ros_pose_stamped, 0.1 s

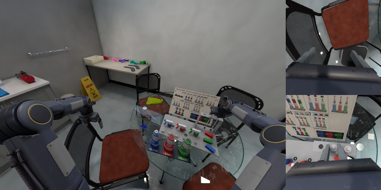R 656 -467 207, 56 -7 -83, -13 -99 0, 22. L 445 421 183, 0 0 -100, 0 -100 0, 110. Base. Camera 60 12 759, 81 11 -57, 13 -99 0
right_pose: {position: {x: 0.6564, y: -0.4666, z: 0.2068}, orientation: {x: 0.954, y: -0.060, z: 0.293, w: 0.018}}
right_gripper: {position: 0.0218}
left_pose: {position: {x: 0.4452, y: 0.4211, z: 0.1825}, orientation: {x: 1.000, y: 0.000, z: -0.001, w: 0.000}}
left_gripper: {position: 0.1100}
base: {forward: 0.0000, left: 0.0000, turn_left: 0.000}

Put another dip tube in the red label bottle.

right_pose: {position: {x: 0.6566, y: -0.4679, z: 0.1948}, orientation: {x: 0.954, y: -0.060, z: 0.293, w: 0.018}}
left_pose: {position: {x: 0.4454, y: 0.4209, z: 0.1824}, orientation: {x: 1.000, y: 0.000, z: 0.000, w: 0.000}}
